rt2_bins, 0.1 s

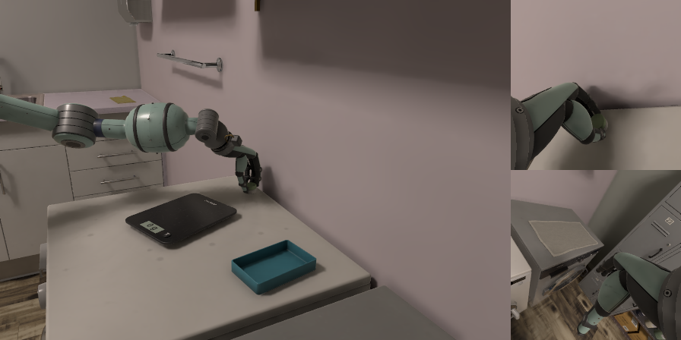R 509 22 275, 0 0 -100, 100 0 0, 96, tips 15 -12 123, 21 106 124, 4 106 125, -13 107 122. L 409 859 36, 14 10 -99, 10 -99 -9, 27, tips 15 -25 124, 21 -67 126, 4 -67 126, -12 -61 122. Camera 1041 118 429, -60 72 -34, 77 64 1

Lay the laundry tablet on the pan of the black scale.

0 128 128 128 128 128 128 0 128 128 128 128 128 128 128 128 128 128 128 128 127 118 139 128 128 122 222 128 128 128 128 128 128 128 128 128 128 128 128
